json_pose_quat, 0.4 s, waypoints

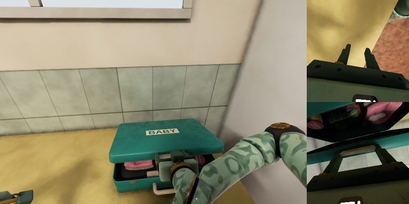R 445 -198 987, 85 -19 -49, 22 98 0, 90. L 366 263 957, 1 0 -100, -99 14 -1, 40. Base. Head -19 30. Camera 147 -29 1410, 82 -28 -50, -32 -95 0
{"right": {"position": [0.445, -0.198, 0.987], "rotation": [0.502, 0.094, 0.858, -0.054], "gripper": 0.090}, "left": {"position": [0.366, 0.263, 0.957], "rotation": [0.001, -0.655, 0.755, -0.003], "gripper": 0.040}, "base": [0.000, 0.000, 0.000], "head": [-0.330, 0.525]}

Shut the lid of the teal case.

{"right": {"position": [0.434, -0.195, 0.950], "rotation": [0.503, 0.091, 0.857, -0.056], "gripper": 0.084}, "base": [0.000, 0.000, 0.001], "head": [-0.328, 0.528]}
